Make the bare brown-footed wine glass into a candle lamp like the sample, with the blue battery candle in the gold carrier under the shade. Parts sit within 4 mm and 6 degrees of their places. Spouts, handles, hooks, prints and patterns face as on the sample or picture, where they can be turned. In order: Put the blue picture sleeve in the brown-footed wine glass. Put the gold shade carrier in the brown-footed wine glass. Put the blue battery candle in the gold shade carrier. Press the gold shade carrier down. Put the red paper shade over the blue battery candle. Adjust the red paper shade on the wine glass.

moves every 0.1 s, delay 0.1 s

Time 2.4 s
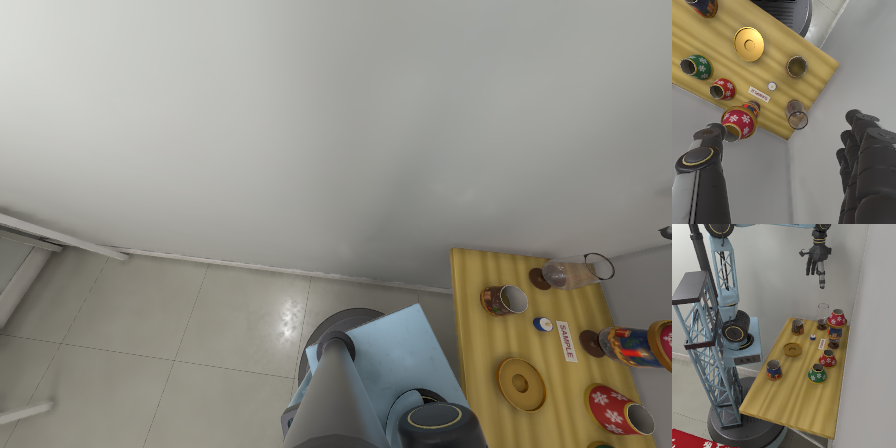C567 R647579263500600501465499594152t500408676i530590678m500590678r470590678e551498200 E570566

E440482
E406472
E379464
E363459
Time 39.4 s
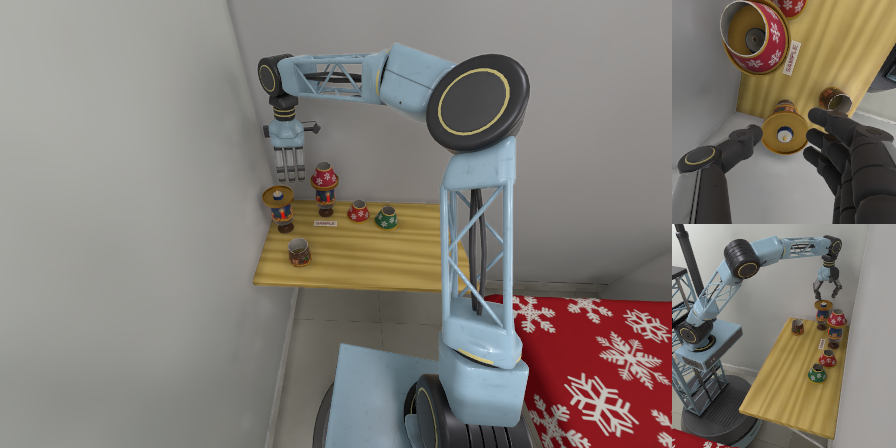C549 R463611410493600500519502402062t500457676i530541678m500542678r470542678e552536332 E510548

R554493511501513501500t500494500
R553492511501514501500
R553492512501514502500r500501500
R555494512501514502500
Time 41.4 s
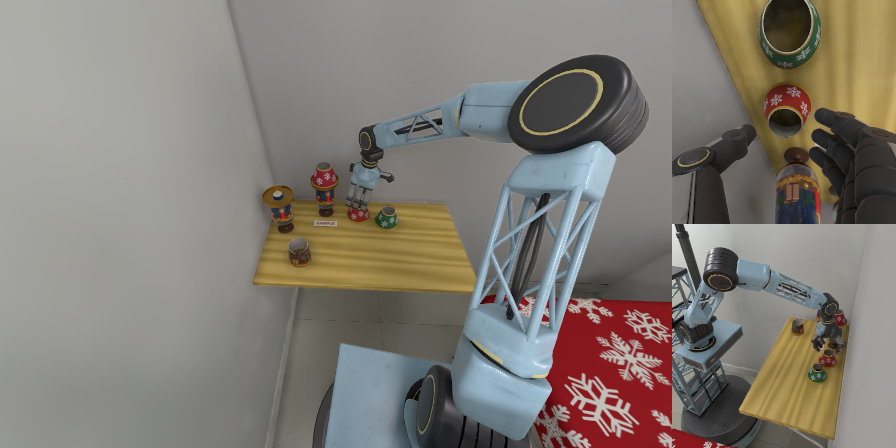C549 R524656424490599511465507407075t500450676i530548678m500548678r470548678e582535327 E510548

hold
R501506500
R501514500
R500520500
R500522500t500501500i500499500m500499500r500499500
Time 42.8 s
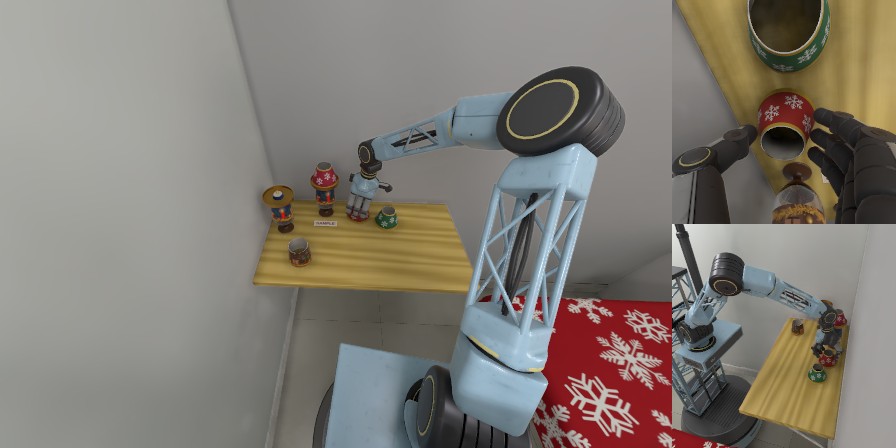C549 R524667424491599511465507407070t500452676i530546678m500546678r470546678e583539332 E510548

Rt500499500i500489500m500501500r500489500
Ri500488500r500489500
Rt500502499i500497500m500499499r500498500
Rt500506499i500503500m500497500
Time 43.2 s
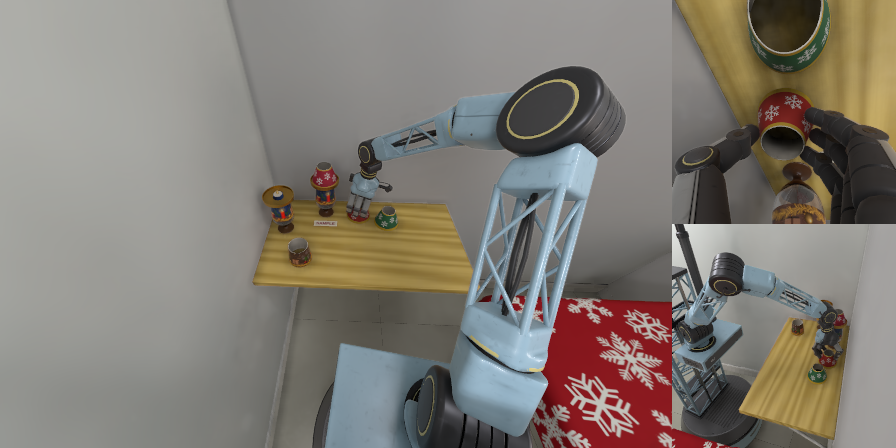C549 R524667424490599511465507407068t500454676i530534678m500545678r470533678e583539332 E510548

R500499500t500507499
R500493500
R500484500i500499500
R500471500500499500500m500496500
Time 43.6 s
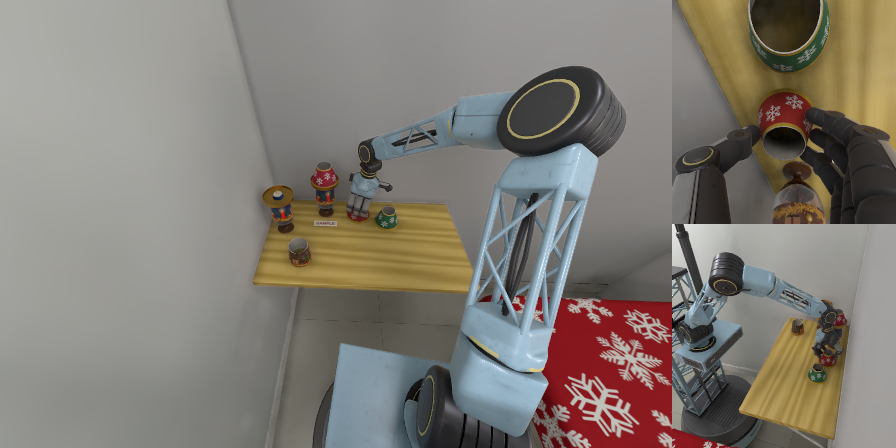C549 R524666424490599511465507407065t500457676i530537678m500545678r470534678e583539331 E510548

R500460500t500503500i500498499r500499499
R501452500500498500500i500498499m500497499r500498499
R500447500i500497500m500497500r500497500
R500446500499498500500t500505501i500496501m500494500r500496501
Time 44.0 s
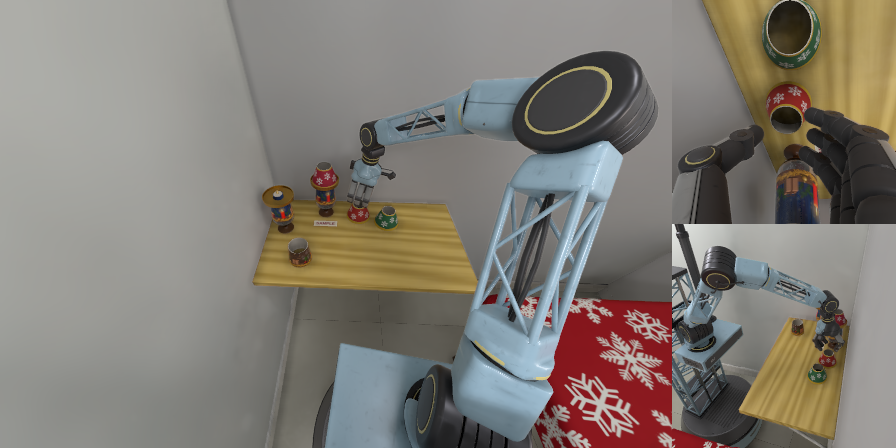C549 R524650424490599511467507406057t500461675i530534678m500541678r470533678e583533324 E510548

R500453500t500508500m500492500r500496500
R500474501t500510500i500495500m500490500r500495500
Rt500505500i500494500m500490500r500496500
Rt500505500m500495500
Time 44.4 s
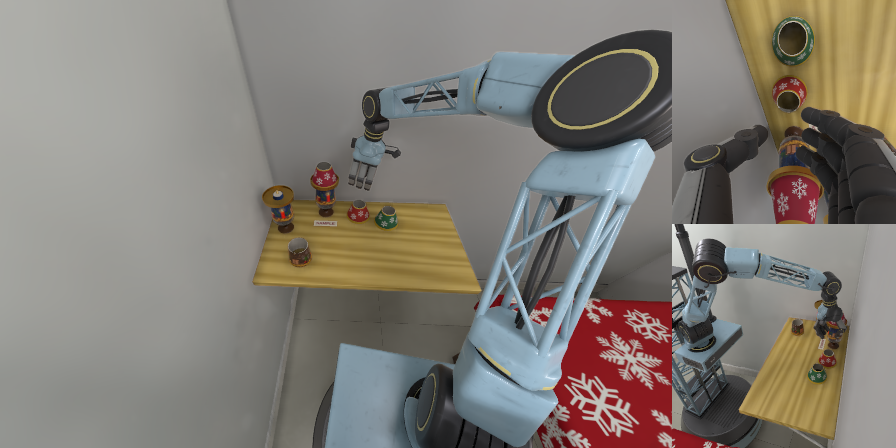C549 R524631424490599511469507405042t500468676i530530678m500533678r470528678e582528319 E510548

Rt500501500i500499500m500499500r500499500
Rt500503499i500499499m500499499r500498499
R500500500t500500499i500501500m500501500r500501500
Rt500491500i500510500m500509500r500510500
Rt500481501i500519501m500518501r500520501
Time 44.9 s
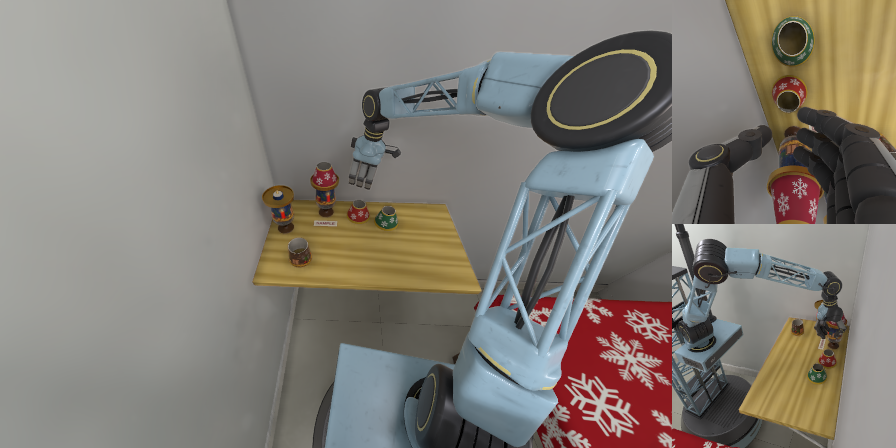C549 R524631424490599510469507405032t500472675i530526678m500528678r470525678e582529319 E510548

Rt500479501i500520500m500519500r500521500
hold
hold
Rr500502500
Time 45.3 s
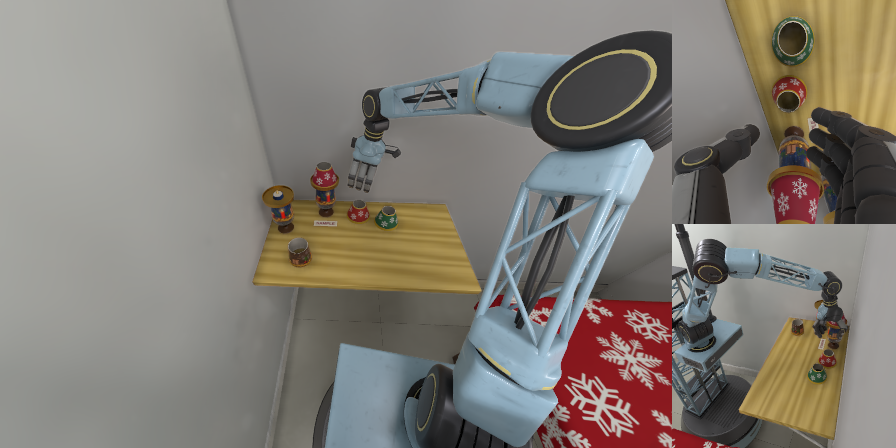C549 R524631424490599510469507405071t500453676i530546678m500547678r470546678e582529319 E510548

hold
hold
hold
R500507500499501500500
R500515500499503500500
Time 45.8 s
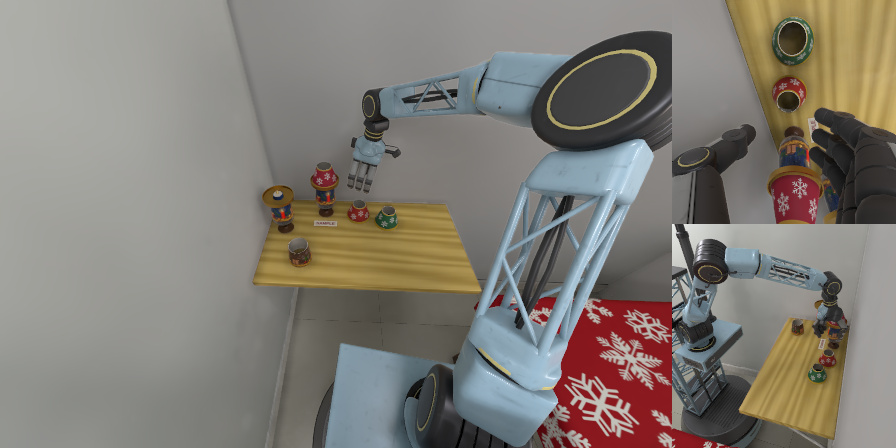C549 R524631424490599510468506405076t500450676i530548678m500549678r470549678e582529319 E510548

R499526500498505500500
R499534500496506500500
R499540501496507500500
R500541501496507500500
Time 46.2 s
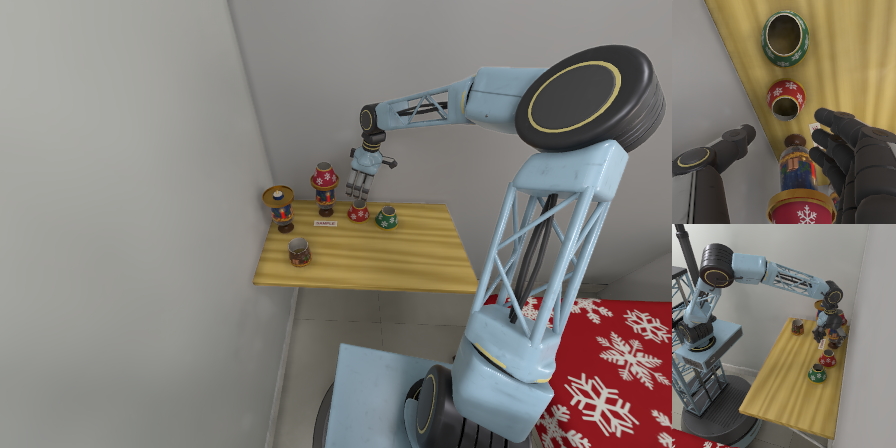C549 R524644424491599506461502408076t500449676i530548678m500549678r470549678e582532324 E510548

R499536499497505500500
R500533500499503500500
R500528500
R500524499t500501500i500499500m500498500r500499500
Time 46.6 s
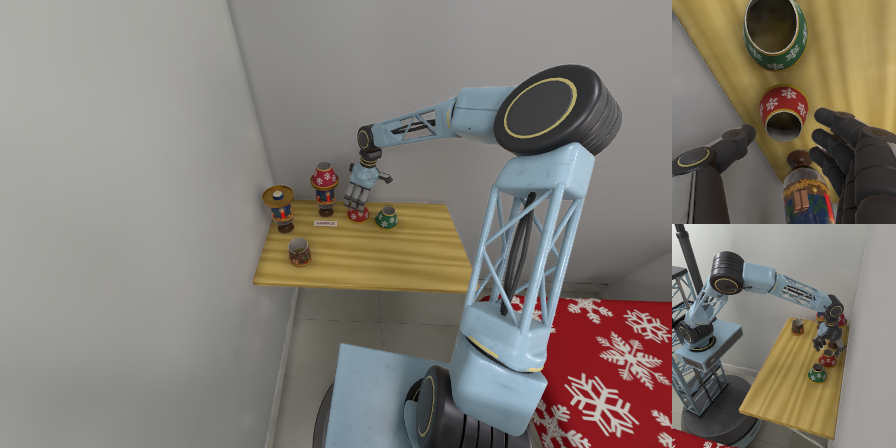C549 R524660424491600503455499411076t500449676i530548678m500549678r470549678e581538331 E510548

R500519499500500500500t500503500i500498500r500498500
R500513500t500501500i500499500m500499500r500499500
R500506500
hold
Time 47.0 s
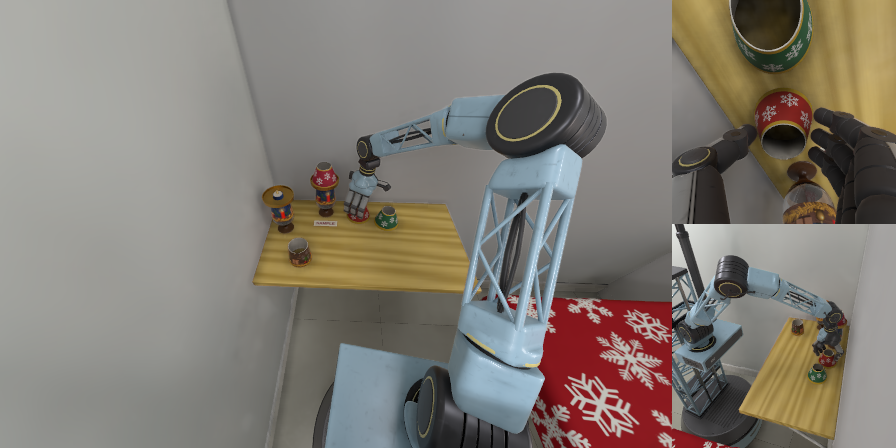C549 R524667424491600503455499411073t500451676i530547678m500547678r470548678e581542335 E510548

hold
Rt500502500i500498500m500498500r500498500
Rt500505500i500495500m500495500r500495500
Rt500509500i500491500m500491500r500491500
Rt500511500i500489500m500489500r500489500
Rt500499500i500489500m500501500r500489500
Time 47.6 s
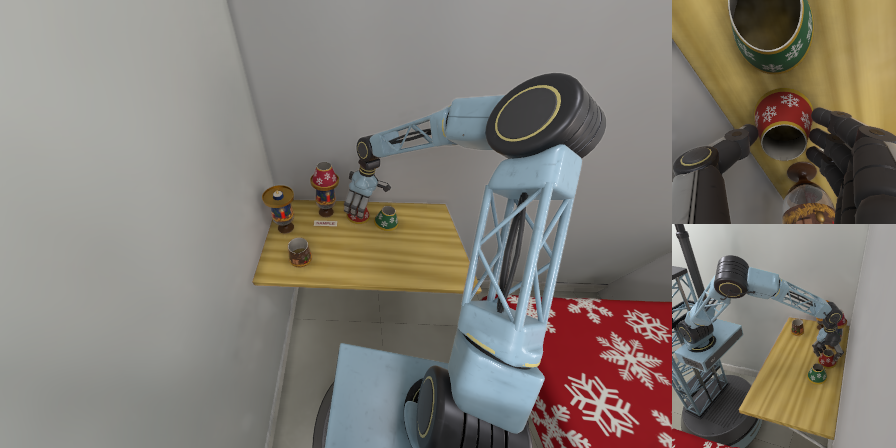C549 R524667424491600503455499411068t500454676i530543678m500545678r470543678e581542335 E510548

Ri500489500r500489500
Rt500501499i500498500m500499499r500494500
Rt500507499i500501500m500497500r500501500
R500499500i500502499
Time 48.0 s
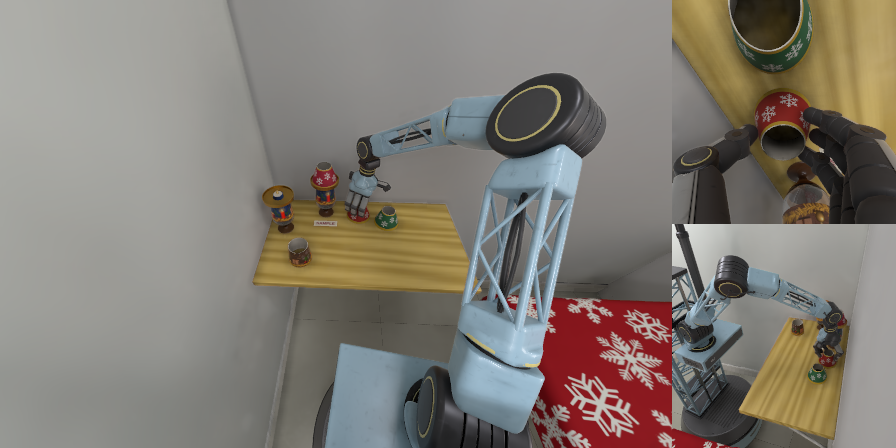C549 R524667424491600503455499411069t500453676i530533679m500545678r470531678e581542335 E510548

R500496500m500498500
R500491500t500504499i500498499m500497499
R500488500
R500487500
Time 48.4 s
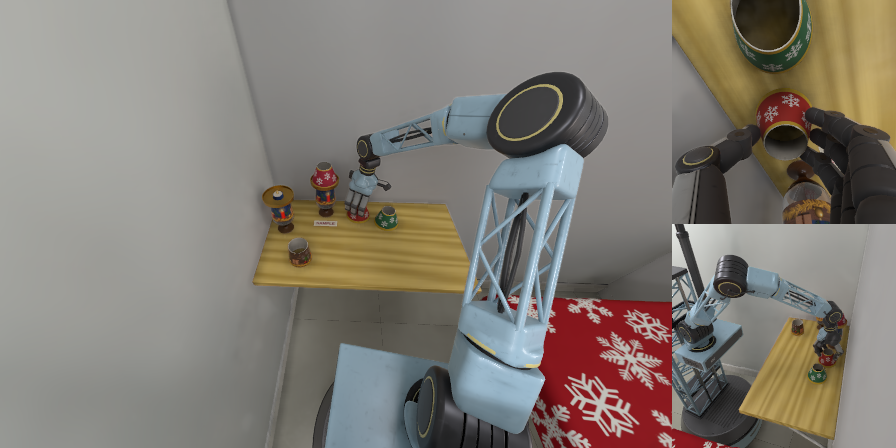C549 R524666424491600503455499411066t500456676i530536678m500545678r470534678e581541334 E510548

R501488500
R501490500
R500494500
hold
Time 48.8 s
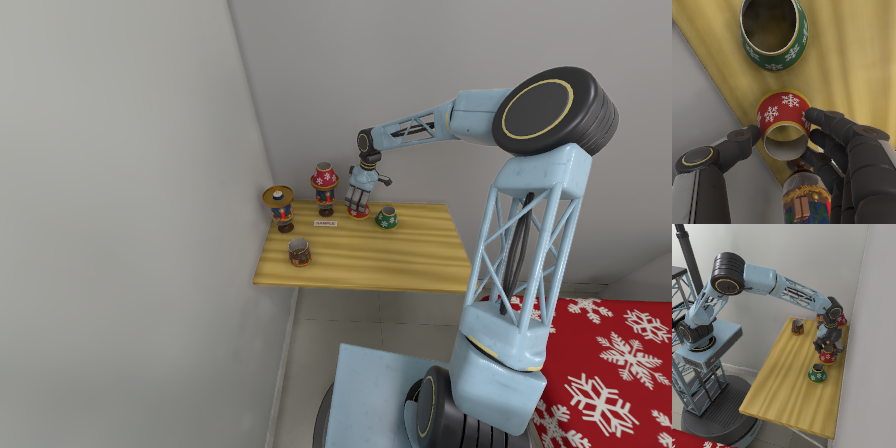C549 R524660424491600503455499411065t500457675i530535678m500545678r470534678e581539332 E510548

hold
hold
R501492500t500502500m500496500
R501483500
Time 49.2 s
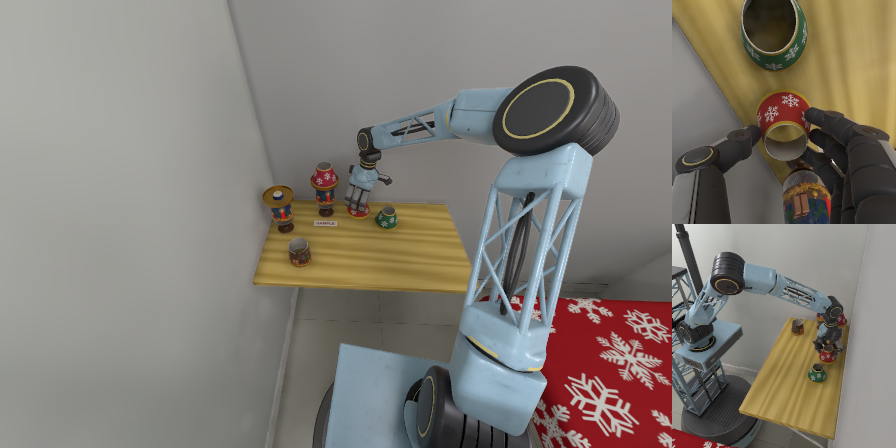C549 R524660424491600503455499411064t500457675i530535678m500545678r470534678e581539332 E510548

R500470500
R499459500
R500450500
R500446500
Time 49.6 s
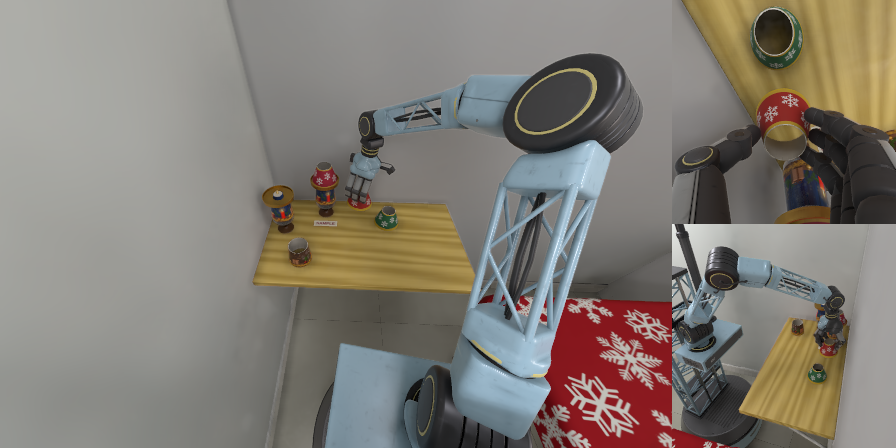C549 R524645424491600504455499411064t500457676i530534678m500544678r470534678e581535327 E510548

R500446500
R499446500
R494446499
R488447498
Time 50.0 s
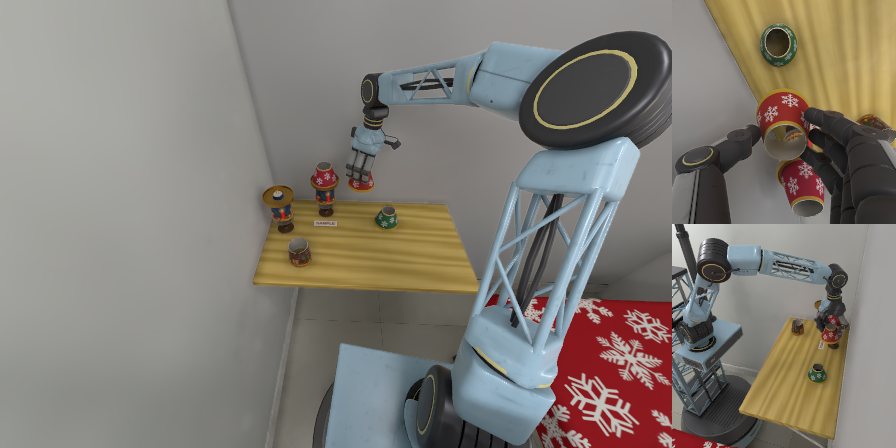C549 R523621424491600504455499411063t500457676i530534678m500543678r470534678e579529320 E510548

R478452496499498500500
R469459493499497500500
R458471491499497499500
R451481489499497499500
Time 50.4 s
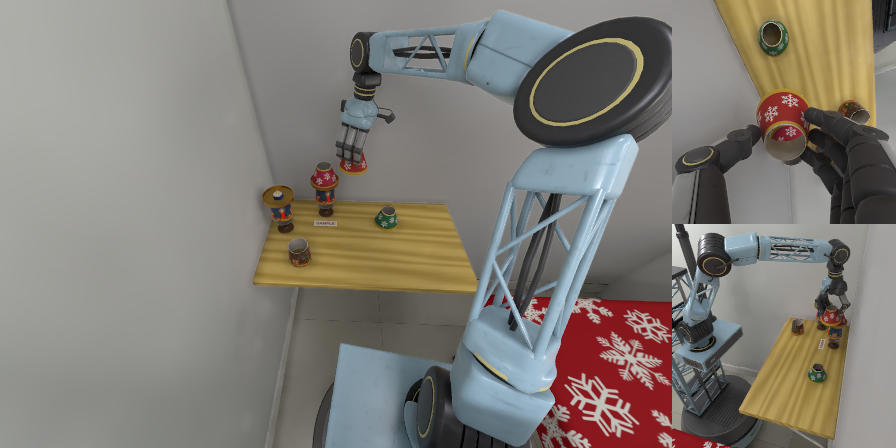C549 R513601422491600503458498409063t500457676i530534678m500543678r470534678e574526317 E510548

R447493489499496500500
R447500489500496500500
R447506488500496500500
R447509488499496500500
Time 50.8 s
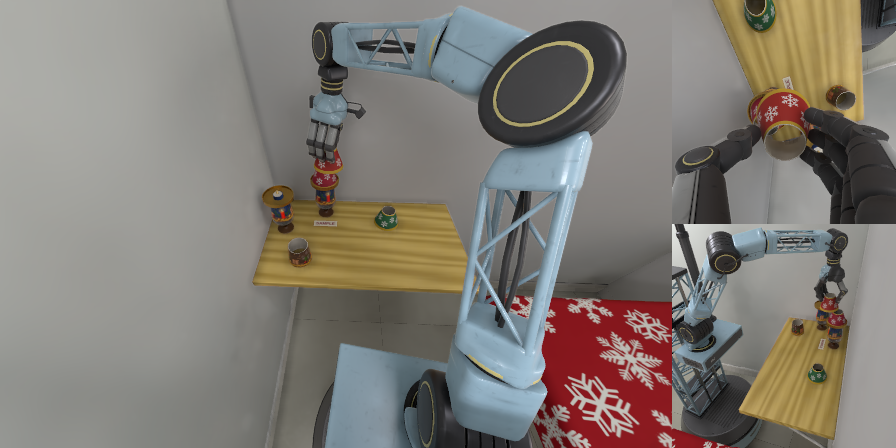C549 R490598416492600501463498407063t500457676i530534678m500543678r470534678e564527320 E510548

R448512488499496500500t500503500i500499500r500499499
R448514488500496500500
R449516488500496500500
R451517489500496501500i500499500
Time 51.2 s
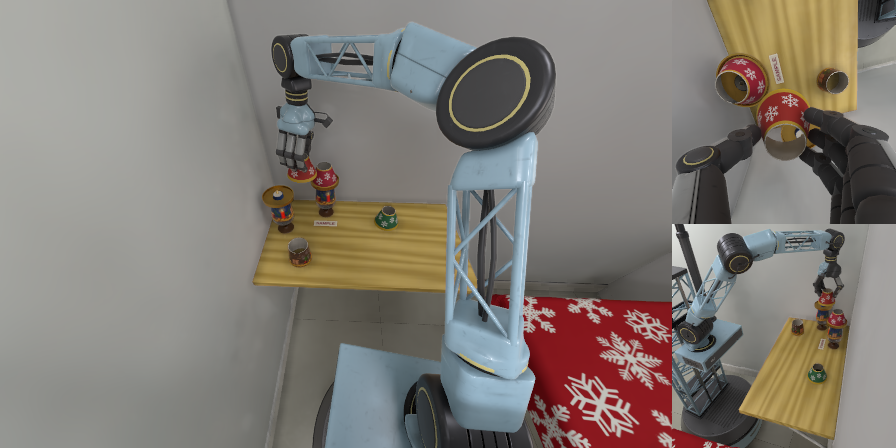C549 R467604411493600500468497405062t500458676i530534678m500543678r470533678e553531326 E510548

R457518490500496501500
R464515491500497500500
R474511494500498500500
R483507497500498501500
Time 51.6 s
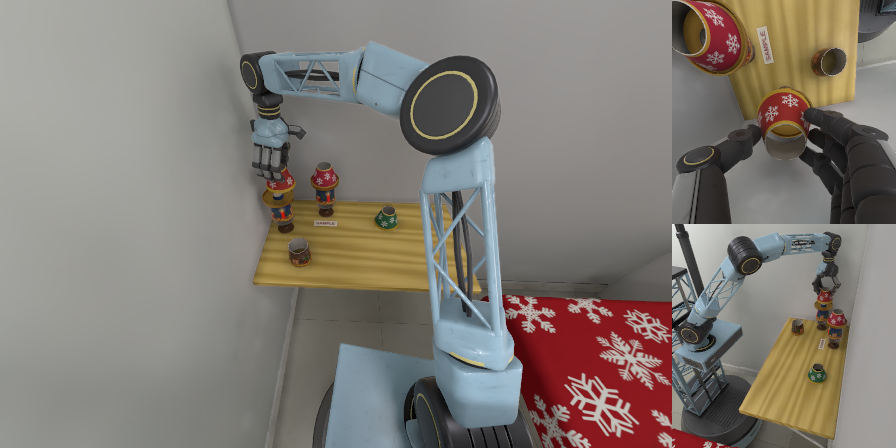C549 R449611406493600499473497404062t500458676i530534678m500543678r470533677e542536331 E510548

R493503498500499501500
hold
hold
R501500500
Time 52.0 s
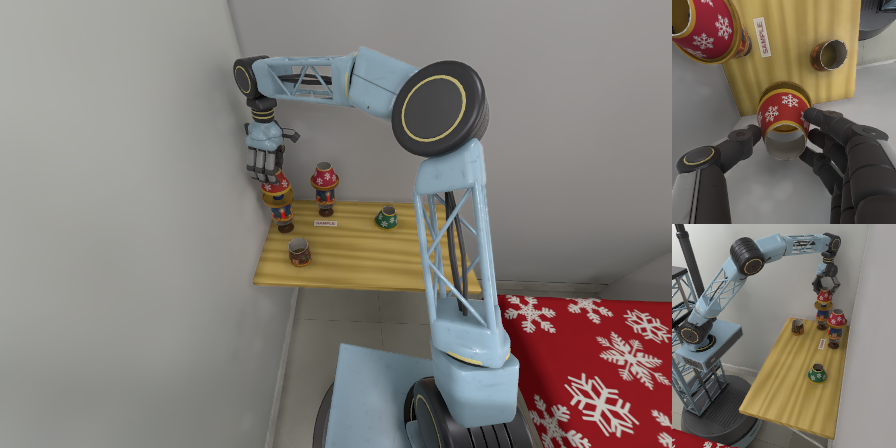C549 R446612406492600498474497403062t500458676i530534678m500543678r470533677e540537332 E510548

hold
hold
R500505499
R500511498500500499500
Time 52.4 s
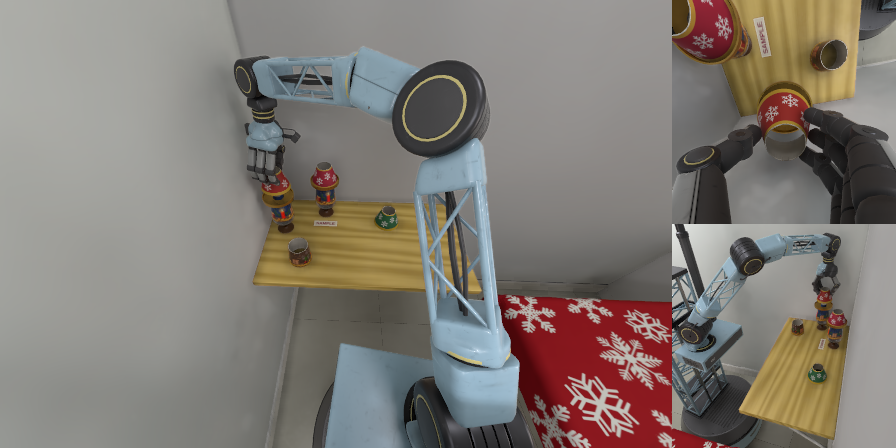C549 R446613406492600498474497403062t500458676i530534678m500543678r470533677e540537332 E510548

R500513499
R500513499
R500513499
R500512500
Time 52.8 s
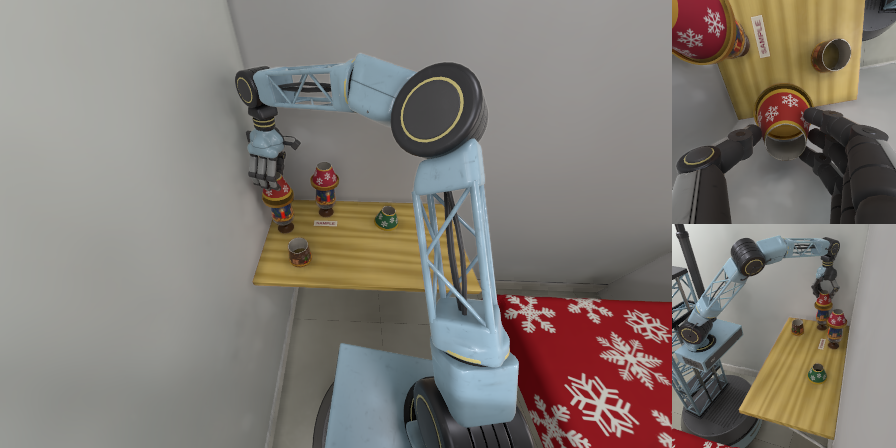C549 R446619405493600498474497403062t500458676i530534678m500543678r470533677e540538333 E510548

R500510500
R501509500e503504504
R501505500
hold
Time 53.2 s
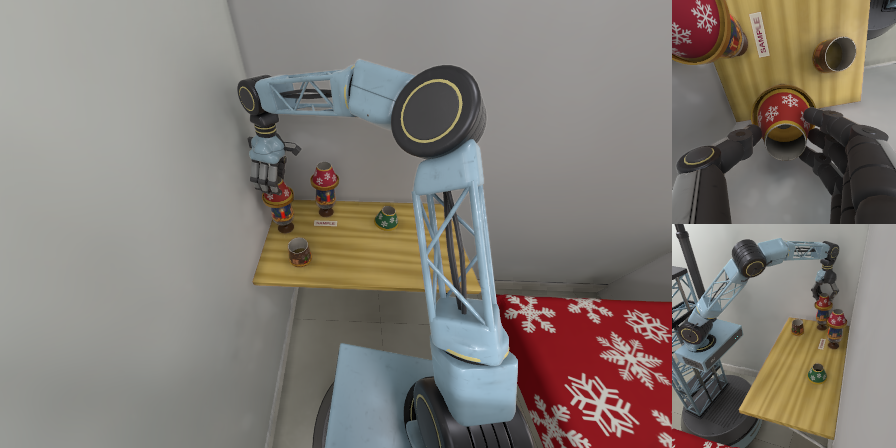C549 R446623405493600498474497403062t500458676i530534678m500543678r470533677e540539334 E510548

hold
hold
R500501500
Rt500501500m500499500
Rt500499500i500501500m500501500
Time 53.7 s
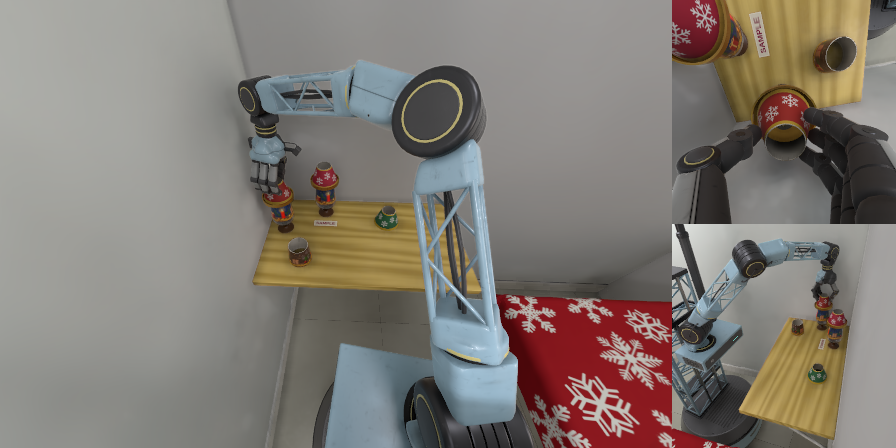C549 R446623405493600498474497403062t500458676i530534678m500543678r470533677e540539334 E510548

Rr500501500
Rt500499500i500502500m500501500r500502500
Rt500498500i500502500m500502500r500502500
Rt500496500i500504500m500504500r500504500
Rt500493500i500509500m500507500r500509500
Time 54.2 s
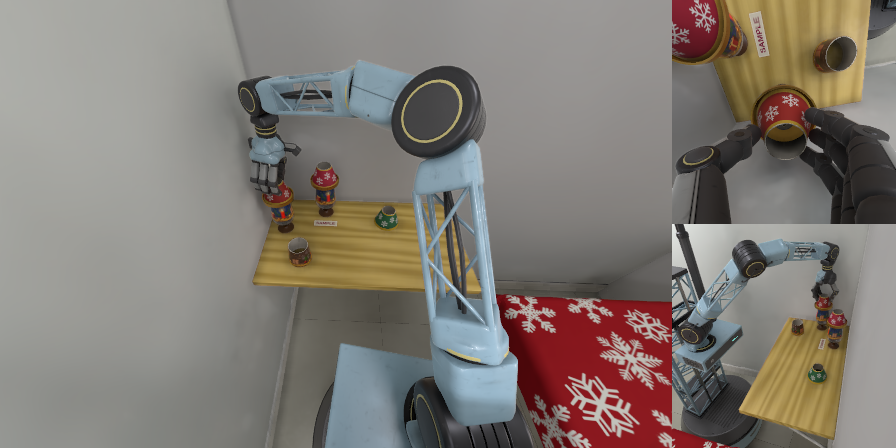C549 R446623405493600498474497403065t500457676i530535678m500545678r470534677e540539334 E510548

Rt500493500i500511500r500512500
Rt500496500m500503500
hold
Rm500499500
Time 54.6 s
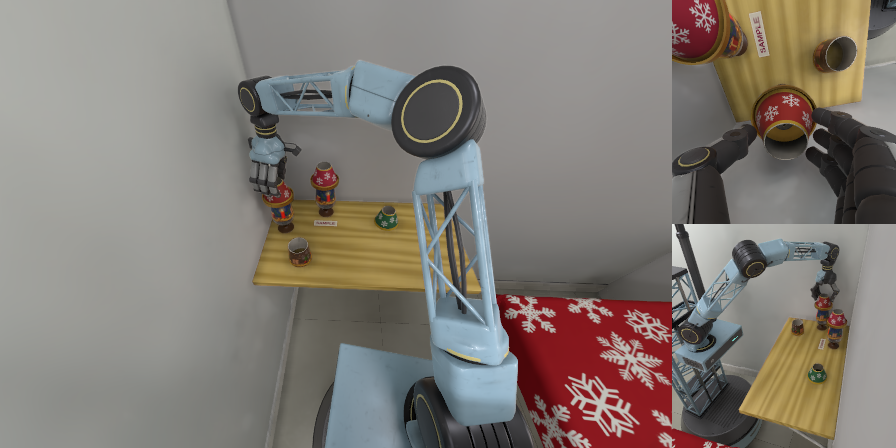C549 R446623405493600498474497403077t500450676i530545678m500551678r470545678e540539334 E510548

R500499500t500498500i500503500m500499500r500503500
R500493500t500497500i500503500m500501500r500504500
R500485500m500499500
R501473499m500499500
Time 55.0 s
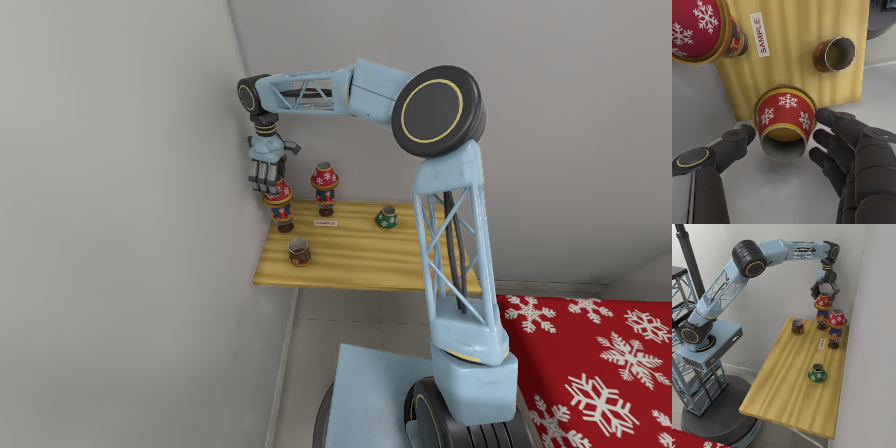C549 R446621405493600498474497403079t500449676i530549678m500551678r470549677e540539334 E510548

R500463499
R500454500
R500451501
R500456500
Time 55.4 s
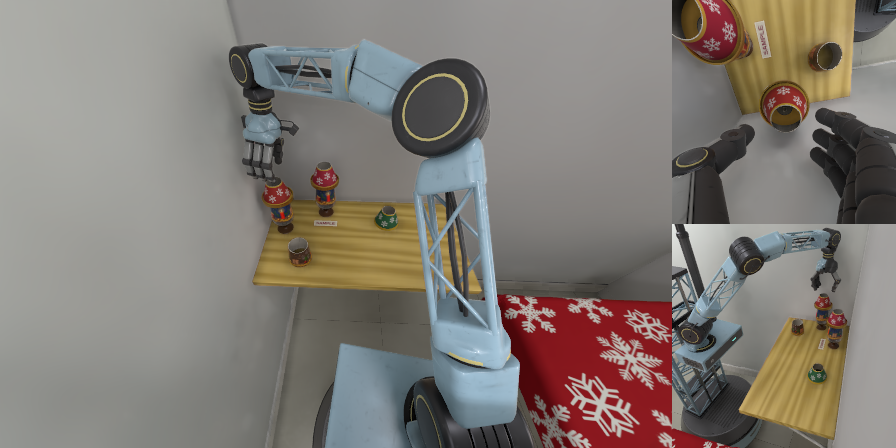C549 R446604405493600499474497403079t500448676i530549678m500550678r470550677e539536331 E510548

R500464500
R500474500
R500484500
R500492500
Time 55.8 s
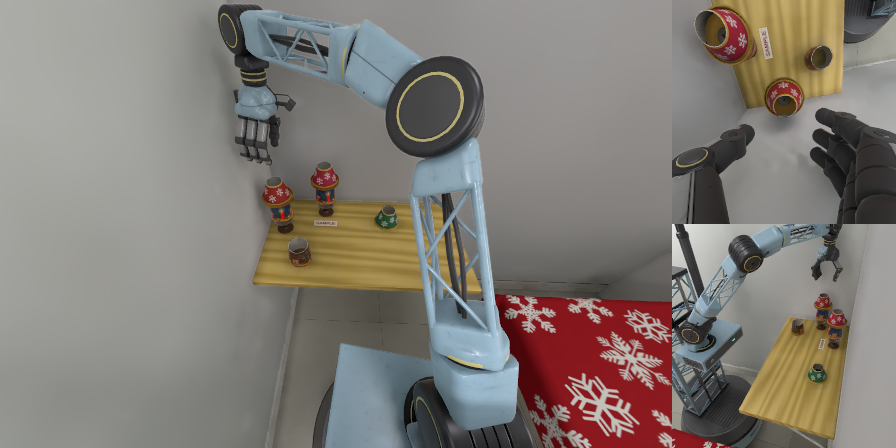C549 R446589405493600498474497403079t500448676i530549678m500550678r470550677e536535329 E510548

hold
hold
hold
R500506499500497500500t500501500
R500513499500493500500t500503500i500498500m500498500r500498500
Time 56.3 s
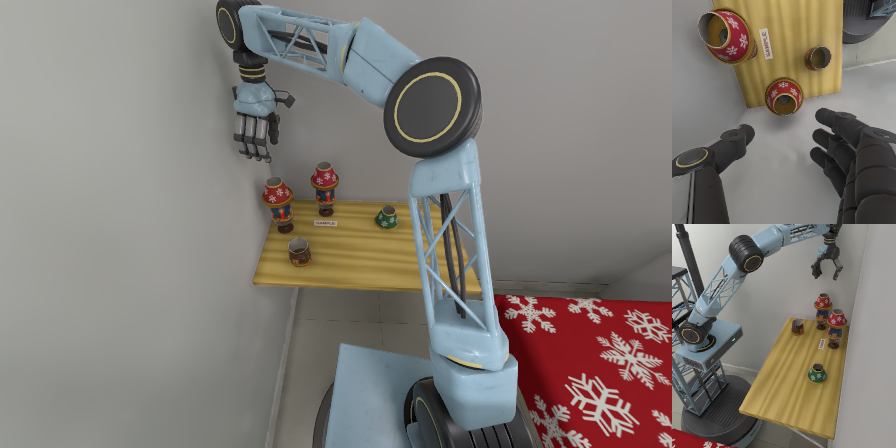C549 R446588405493600498474497403079t500448676i530549678m500550678r470550677e536536329 E510548

R500523499501487500500t500501500i500499500m500499500
R500532498501482500500
R499538497501480501500
R499540498501479501500
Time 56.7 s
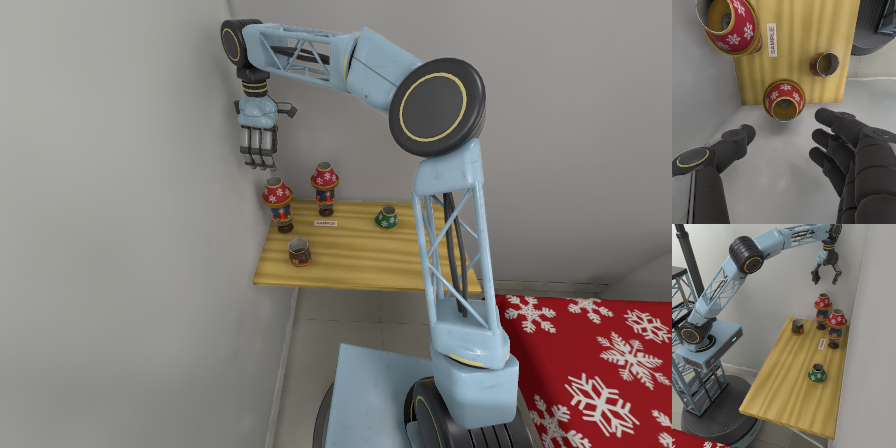C549 R446598405494600498493498400077t500449676i530549678m500549678r470549677e538536331 E510548

R500537498500483501500
R500533499500489501500
R500528499500495501500
R500523499t500502500i500499500m500498500r500499500
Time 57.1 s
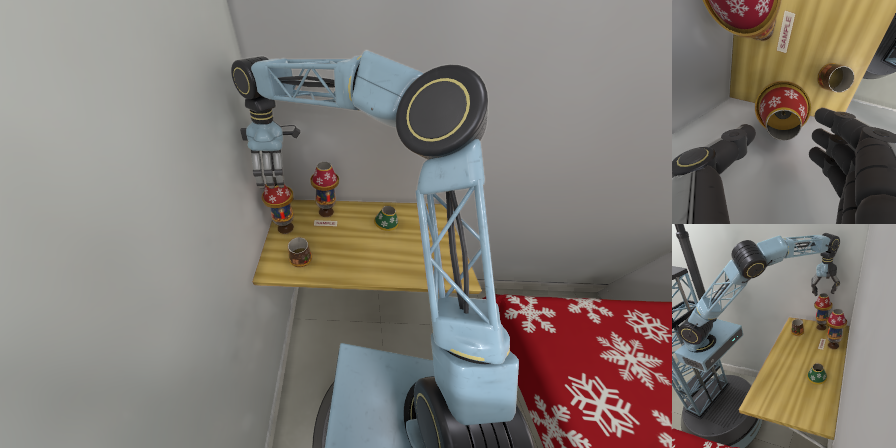C549 R445614404493600497518498402077t500449676i530549678m500549678r470548677e542540335 E510548

R501517500500500500500t500503500
R501513500t500501500m500499500e503504505
R501507500t500504500i500495500m500496500r500496500
Rt500507500i500492500m500493500r500492500
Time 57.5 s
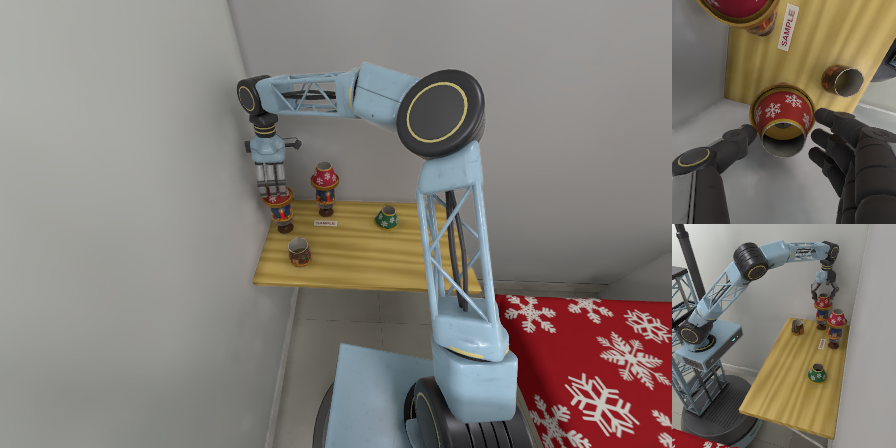C549 R445623404493600497519499402074t500451676i530548678m500548678r470548678e543541337 E510548

Rt500510500i500490500m500490500r500490500
Rt500499500i500489500m500500499r500489500
Rt500498500i500489501m500501500r500489501
Ri500488501r500489501
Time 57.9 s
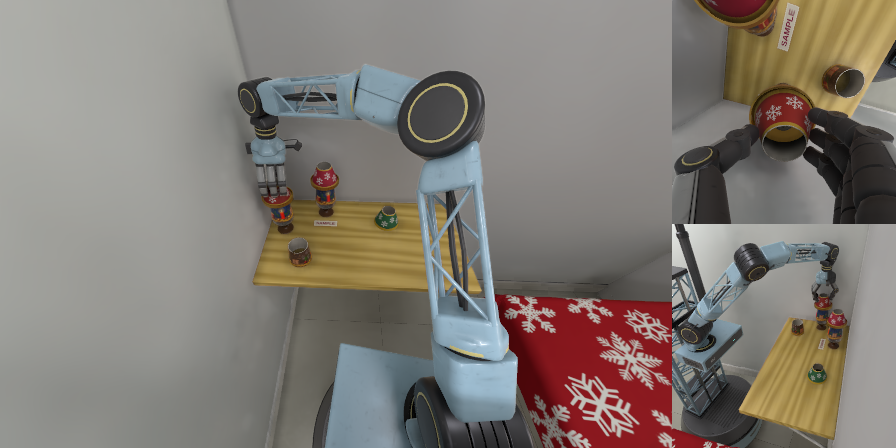C549 R445623404493600497519499402067t500454676i530538678m500545678r470538678e543542337 E510548

Rt500503500i500501500m500499500r500502500
Rt500505499m500498500r500504499
R500498500500503500500t500506499
R500496500500508500500i500500499m500497500r500500499
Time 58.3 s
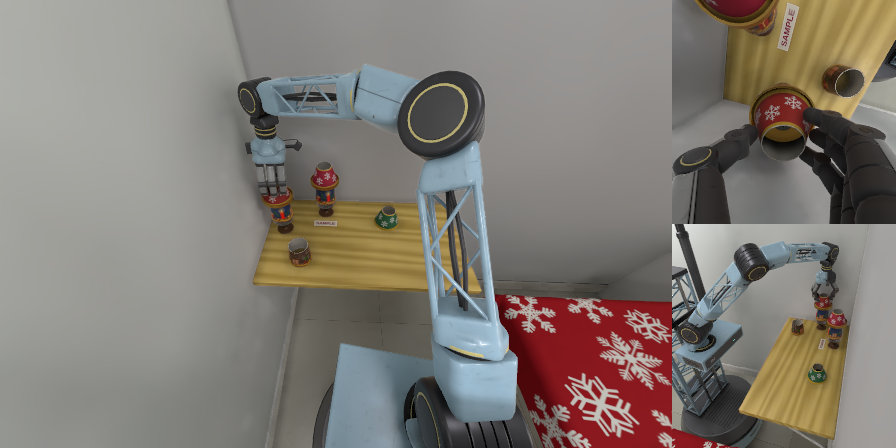C549 R445623404493600497519498402068t500454676i530534678m500545678r470534678e543542337 E510548

R500497500500514500500r500499500
R501500500501518500500t500502500
R501501501501516500500i500499500
R501501500500512500500t500502500
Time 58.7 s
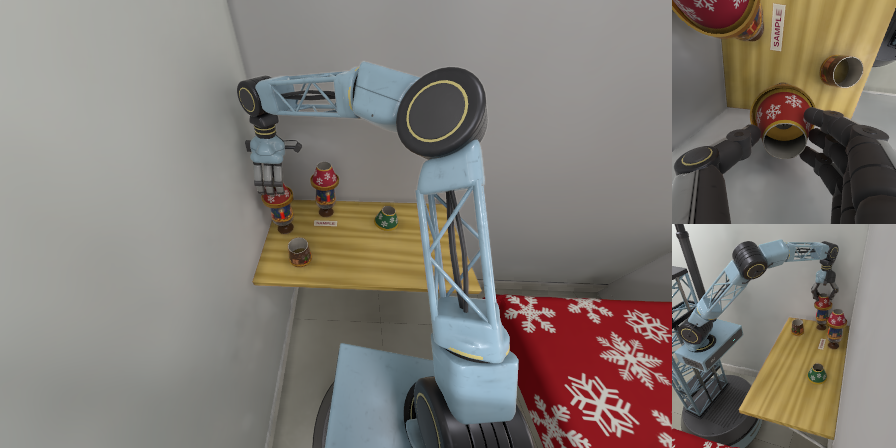C549 R445623404492600499500499400064t500456675i530534678m500544678r470534677e542539335 E510548

Rm500497499
Ri500499500
R500500500500500500500m500497500r500499500
Rt500502500
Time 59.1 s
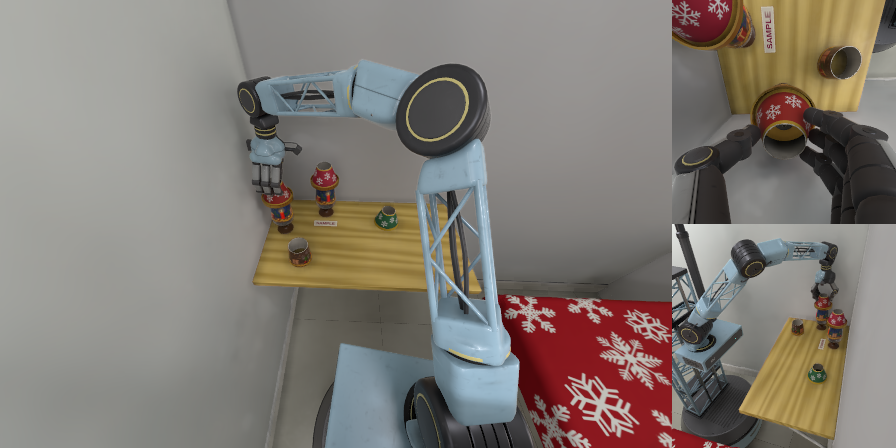C549 R445623404492600500489499401064t500457675i530533678m500543678r470534678e542539334 E510548

Rm500498500
Rt500501500m500499500r500501500
Rt500499500i500501500m500501500
Rr500502500
Rt500498500i500502500m500501500r500502500
Rt500498500i500502500m500502500r500502500
Rt500496500i500504500m500504500r500504500
Rt500493500i500509500m500507500r500509500
Ri500512500r500512500
Rm500503500
